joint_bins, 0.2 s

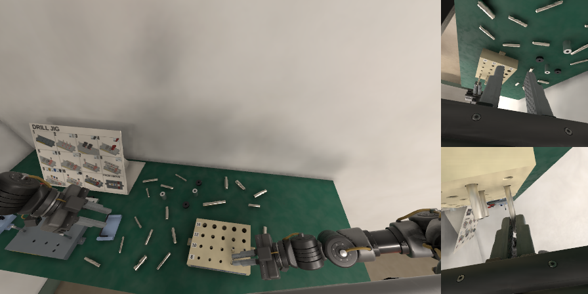R joints 34 52 -103 126 1 -3 25, 230 -64 97, 4 93 -36, -100 4 -1, 7. L joints 87 80 -103 127 -53 15 -133, 350 329 209, 0 -58 -82, 100 0 0, 30. Torso joints 849. Base. Camera 130 -6 725, 68 -5 -73, -8 -100 0

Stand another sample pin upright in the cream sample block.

127 127 128 125 129 130 127 0 128 128 128 128 128 128 128 69 128 128 128 128
